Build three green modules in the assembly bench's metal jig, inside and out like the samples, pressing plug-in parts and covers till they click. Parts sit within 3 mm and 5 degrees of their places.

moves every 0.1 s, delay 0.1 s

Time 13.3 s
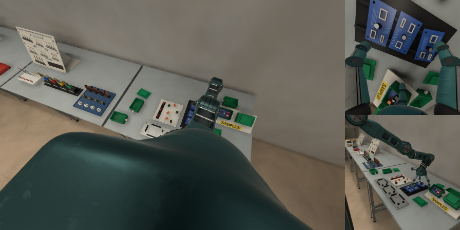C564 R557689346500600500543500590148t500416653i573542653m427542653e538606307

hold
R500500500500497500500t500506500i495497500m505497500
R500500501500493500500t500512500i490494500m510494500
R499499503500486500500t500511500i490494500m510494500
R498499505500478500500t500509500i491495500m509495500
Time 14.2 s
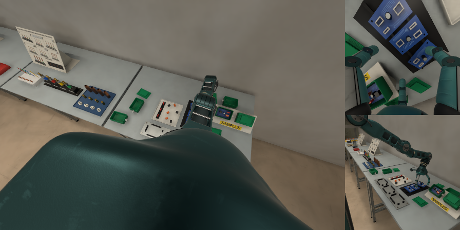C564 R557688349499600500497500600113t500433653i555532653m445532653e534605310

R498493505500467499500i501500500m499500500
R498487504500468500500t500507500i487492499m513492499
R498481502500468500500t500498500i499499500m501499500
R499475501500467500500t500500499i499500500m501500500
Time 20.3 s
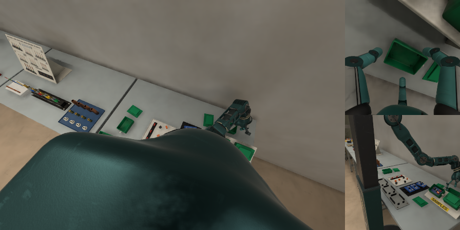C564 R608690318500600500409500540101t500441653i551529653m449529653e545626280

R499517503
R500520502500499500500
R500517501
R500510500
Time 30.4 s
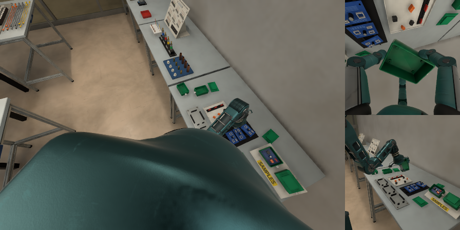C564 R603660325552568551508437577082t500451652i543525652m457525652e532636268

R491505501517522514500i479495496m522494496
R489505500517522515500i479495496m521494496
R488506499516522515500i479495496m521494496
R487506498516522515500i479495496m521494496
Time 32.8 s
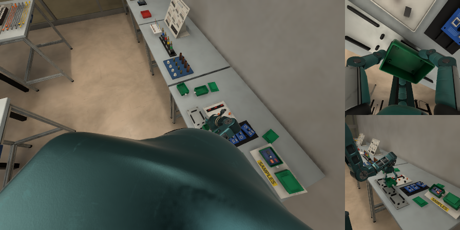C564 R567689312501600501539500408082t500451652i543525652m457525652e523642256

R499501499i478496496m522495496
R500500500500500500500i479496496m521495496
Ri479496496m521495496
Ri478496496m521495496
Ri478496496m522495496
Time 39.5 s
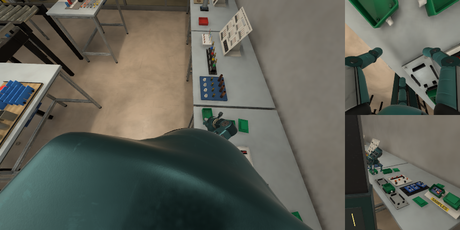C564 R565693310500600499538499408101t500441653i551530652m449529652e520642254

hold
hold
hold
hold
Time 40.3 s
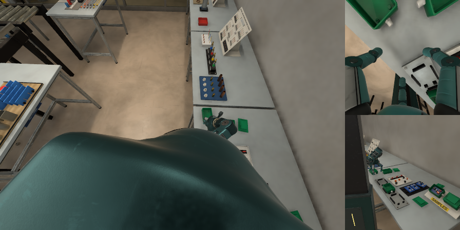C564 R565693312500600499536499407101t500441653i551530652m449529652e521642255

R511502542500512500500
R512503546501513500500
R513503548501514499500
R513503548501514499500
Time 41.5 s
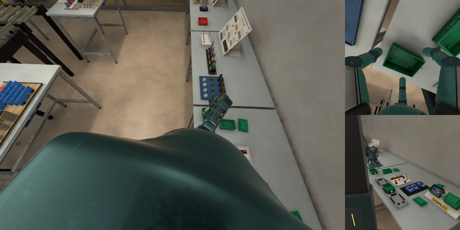C564 R576696352500600500497500400101t500441653i551530652m449529652e536629282

hold
hold
hold
R495504499500499500500
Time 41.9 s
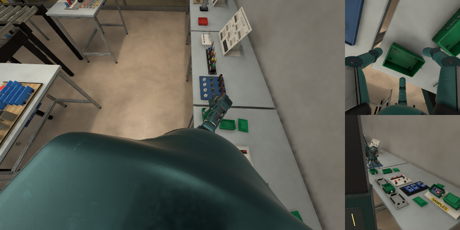C564 R576696352500600500497500400101t500441653i551530652m449529652e536629282

R490508498500498500500
R489516499500497500500
R492521500
R495519499
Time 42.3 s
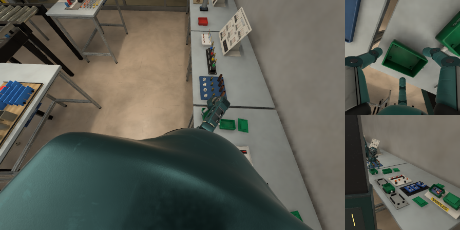C564 R573699351500600500499500400101t500441653i551530652m449529652e535630281

R499511500
R500505500
hold
hold
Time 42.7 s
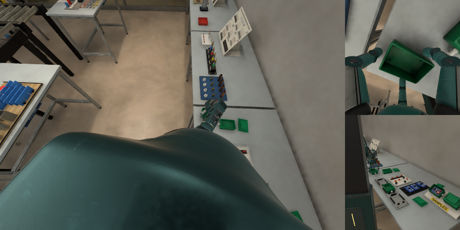C564 R572705351500600500500500400101t500441653i551530652m449529652e535629282

hold
Rt500506500i495497500m504497500
hold
hold
Rt500503500i495497500m504497500
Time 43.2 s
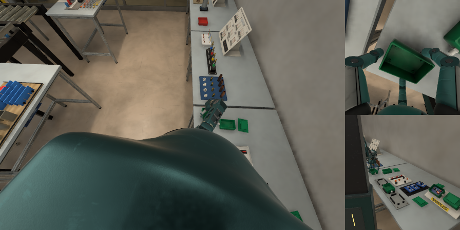C564 R572705351500600500500500400094t500445653i548528652m452528652e535630282

Rt500504500m504497500
Rt500504500i496497500m504497500
Rt500499500i499500500m501500500
Rt500504499i493496499m507496499
Rt500510498i486492498m513492498
Rt500515498i481489497m519489497
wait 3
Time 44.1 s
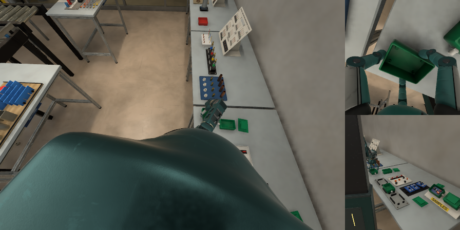C564 R572705351500600500500500400083t500451652i543525652m457525652e535630282

R500496500
R500491499
R500484496
R500479490
R499479477
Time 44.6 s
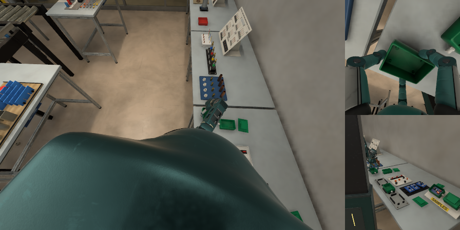C564 R572701350500600500500500400082t500451652i543525652m457525652e534631280

R497483462
R496489450500501500500
R496492444
R496495441499501500500
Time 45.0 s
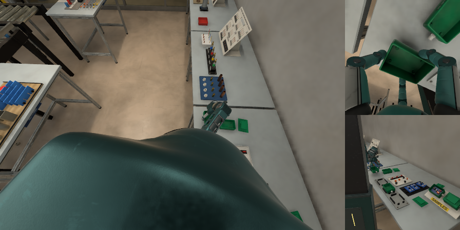C564 R571694336501600501499501400082t500451652i543525652m457525652e528637268

R496496441499501501500
R496496441499502501500
R496496441
R496496441499501500500t500511499i482491497m518491497
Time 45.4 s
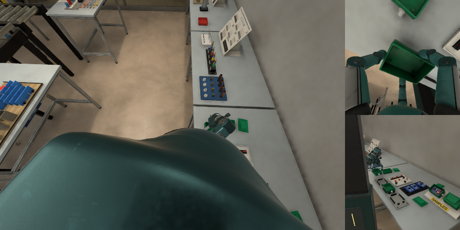C564 R569692312500600501497501400082t500451652i543525652m457525652e518643252

R496496441499501500500i482491497m518491497
R496496444499501500500i482491497m518491497
R496496449499501500500t500511498i482491497m518491497
R497498462i481491497m518491497
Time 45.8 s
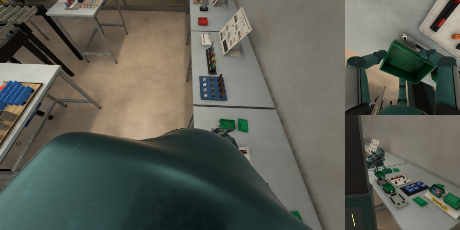C564 R568690288500600501496501400082t500451652i543525652m457525652e507644244

R499499476i481491497m519491497
R500500490i481491497m519491497
Ri481492497m519491497
R500500500i481492497m519491497
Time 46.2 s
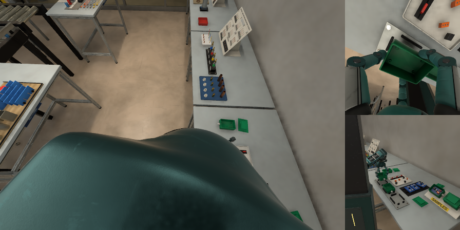C564 R567689277501600501495501400082t500451652i543525652m457525652e503644242

Ri481492497m519492497
Ri481492497m519492497
Ri481492497m519492497
Ri481492497m519492497
Ri481492497m519492497
Ri481492497m519492497
Ri481492497m519492497
Ri481492497m519492497
R500501500i481492497m519492497
R501506500i481492497m519492497
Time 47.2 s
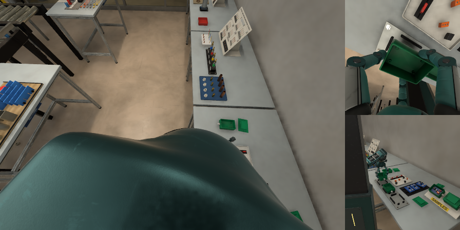C564 R567689276500600500495500400082t500451652i543525652m457525652e503644242

R501512500i481493497m519492497
R501519501i481493497m519492497
R500524502i481493497m519492497
R500522501i481493497m519493497
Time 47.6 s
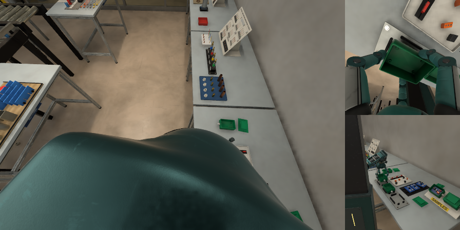C564 R567694277500600500495500400082t500451652i543525652m457525652e503644242

R500517500i480493497m519493497
R500511500i480493497m519493497
R500507500i480493497m519493497
R500503500500500500500i480493497m520493497
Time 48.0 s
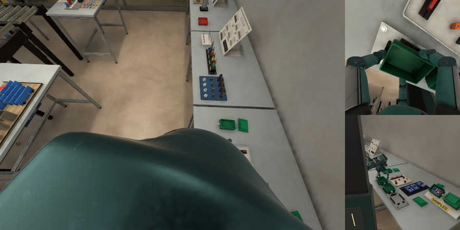C564 R567702277500600500495500400082t500451652i543525652m457525652e502644242

R500501500i480493497m520493497
Ri480493497m520493497
Ri480493497m520493497
Rt500508499i485495498m515495498
Rt500503500i495498500m505498500
Rt500499500i501500500m499500500
Rt500499500i501501500m499501500
Rt500498500i501501500m499501500
Rt500498500i502501500m498501500
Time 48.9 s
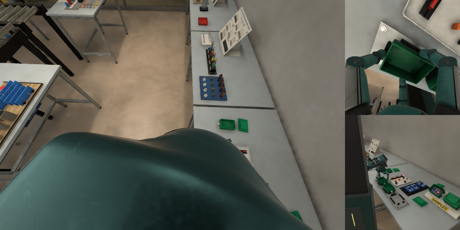C564 R567703277500600500495500400087t500449652i545526652m455526652e502644242

Rt500494500i505503500m495503500
hold
Ri503501500m498501500
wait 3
R500499500
R500494500
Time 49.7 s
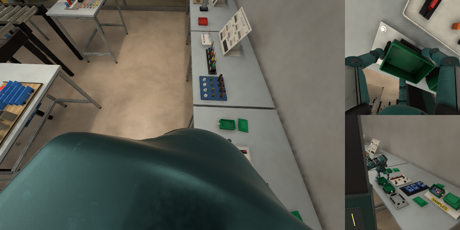C564 R567703277500600500495500400097t500444652i549528652m451528652e502644242

R500489500
R500486500
R500487500
R500492500
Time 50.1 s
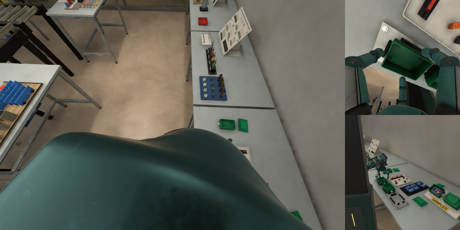C564 R567699277500600500495500400097t500444652i549528652m451528652e502644242

R500497500
hold
hold
R500497500t500497500i502501500m498501500
R500493500
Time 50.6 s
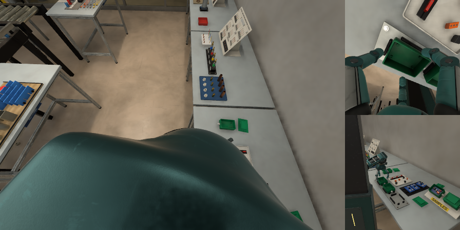C564 R567697277500600500495500400097t500444652i549528652m451528652e502644242

R500491500m498501500
R500492500
R500495500
hold
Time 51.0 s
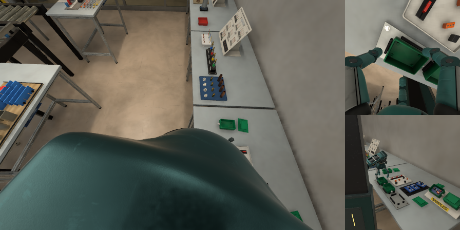C564 R567694277500600500495500400101t500441652i551529652m449529652e503644242

hold
hold
B501500497
B504500489
B509500476
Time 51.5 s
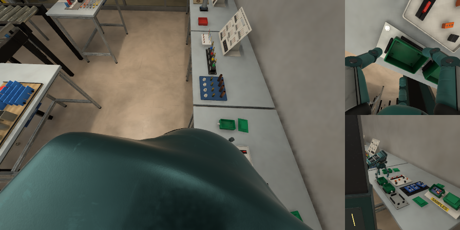C564 R567693277500600500495500400101t500441652i551529652m449529652e503644242

B514500463
R502501501 B518499451
B522499440
B525498432
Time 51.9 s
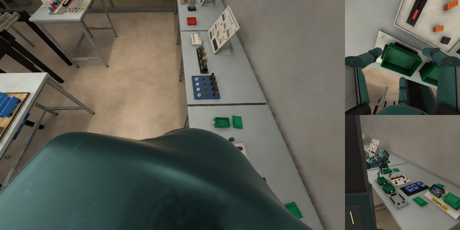C564 R567693277500600500495500400101t500441652i551529652m449529652e503644243

B527498426
B529498422
B530498421
B530498420
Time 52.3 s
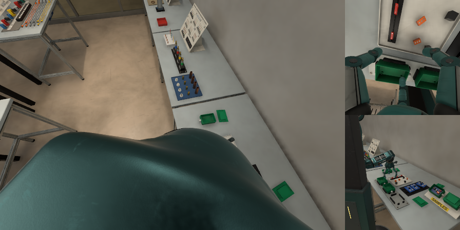C564 R567693277500600500495500400101t500441652i551529652m449529652e503644242

R501500500 B529498421
B527498426
B525498433
B522498442
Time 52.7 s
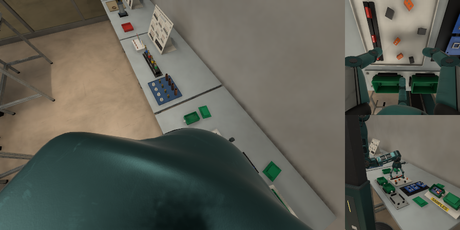C564 R567693276500600500495500400101t500441652i551529652m449529652e503644242

B518499452
B513499464
B509499476
R498499500 B505499489
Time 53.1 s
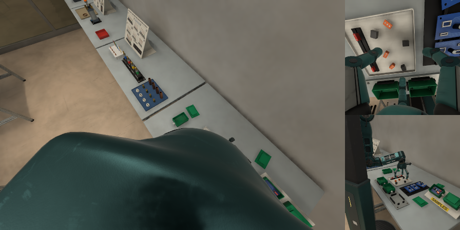C564 R567693276500600500495500400101t500441652i551529652m449529652e503644242

hold
hold
hold
hold
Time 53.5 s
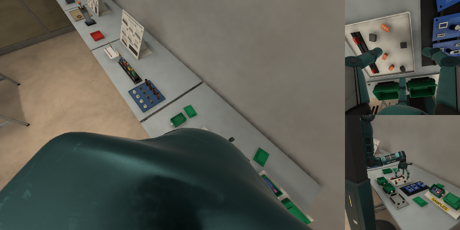C564 R567693277500600500495500400101t500441652i551529652m449529652e503644242

hold
R497500505500497500500 B500500500
R492501512500494500500
R482501525500488500500
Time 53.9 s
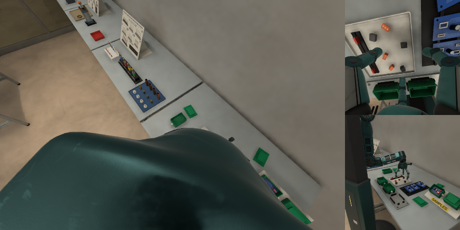C564 R567693278500600500496500400101t500441652i551529652m449529652e503644242

R473502536500482500500
R466502543500477500500
R463502547500475501500
R462502549501474501500
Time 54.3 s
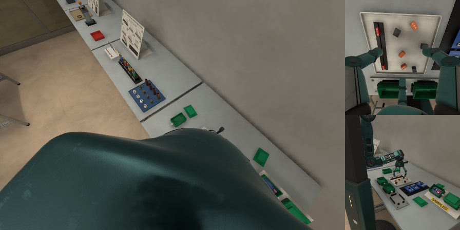C564 R557694291501600499520499402101t500441652i551529652m449529652e503644241

R463502549501474501500
R463503548501474501500
R463502549501474501500
R463502550501474501500
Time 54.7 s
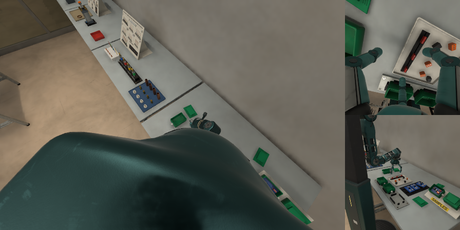C564 R541695311500600499554499416101t500441652i551529652m449529652e509644246

R463502550501474501500
R464502547501476501500
R467501543501478501500
R476501531501483501500
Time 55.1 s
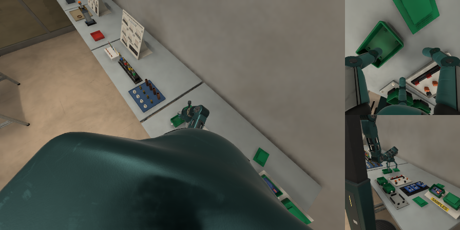C564 R526696331501600499581499441101t500441652i551529652m449529652e514642260

R486500519500490501500
R494500508500496501500
hold
hold
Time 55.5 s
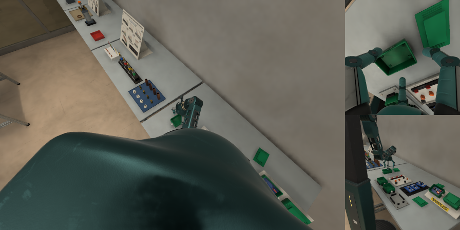C564 R519696340500600499590500456101t500441652i551529652m449529652e515639270

hold
hold
hold
hold
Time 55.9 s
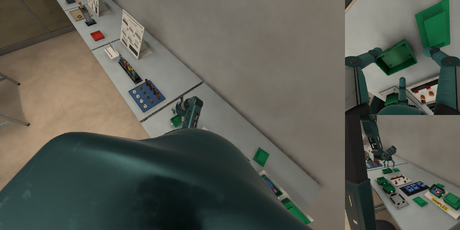C564 R519696341500600500590500456101t500441652i551529652m449529652e515639270

R496503498
R493508495
R493516495
R495521496
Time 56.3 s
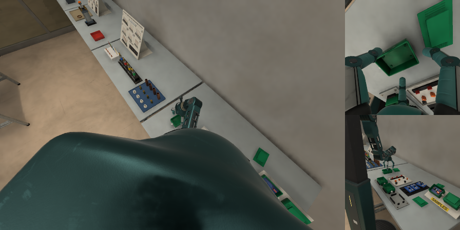C564 R517698340500600500590500455101t500441652i551529652m449529652e514640269

R497517498
R499511500
hold
R500501500
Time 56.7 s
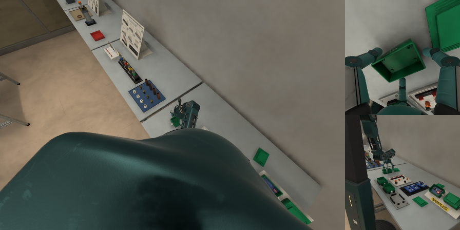C564 R516705339500600499590500456101t500441652i551529652m449529652e514640268

hold
hold
Rt500504500i498499500m502499500
Rt500506500i496497500m504497500
hold
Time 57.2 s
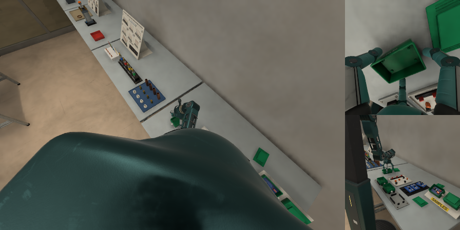C564 R516705339500600500590500456100t500441652i551529652m449529652e514640268

Rt500504500i496497500m504497500
Rt500504500i496497500m504497500
Rt500504500i496497500m504497500
Rt500505500i496497500m504497500
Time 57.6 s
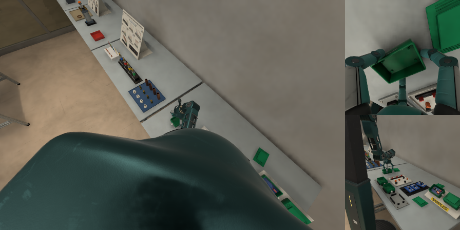C564 R516705339500600500590500456089t500448652i546526652m454526652e514640268

Rt500502500i497498500m503498500
Rt500507499i490494499m510494499
Rt500513498i483490497m517490497
Rt500514498i482490497m518489497
Rt500514498
Ri486492497
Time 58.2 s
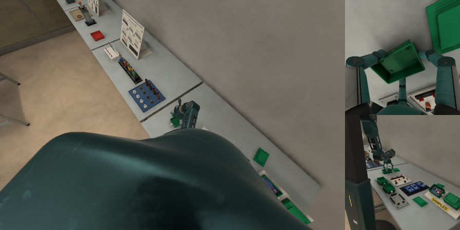C564 R516705339500600500590500456082t500450652i541524652m457525652e514640268

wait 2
R500496500
R501492500500499500500
R503485496501497499500
R506480491501495499500m517489497
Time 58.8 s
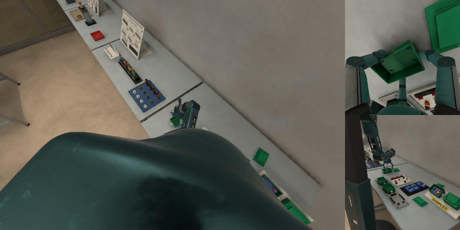C564 R516703338500600500590500456082t500450652i541524652m457525652e514640268

R512479479504489498500m516489497
R519481469508483495500m516489497
R523482463513481491500m516488497
R523481462516482487500m516488497
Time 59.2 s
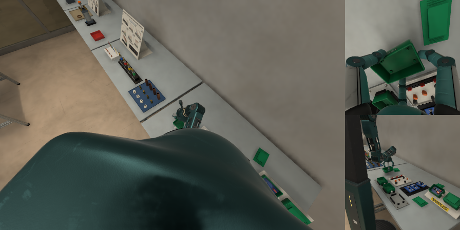C564 R522694329504599509596498473081t500450652i541524652m457525652e513642260

R523480464518483483500m516488497
R526480468517484479500m516488497
R533481473513484477500i487492498m516488497
R540483477509485475500i487492498m516488497
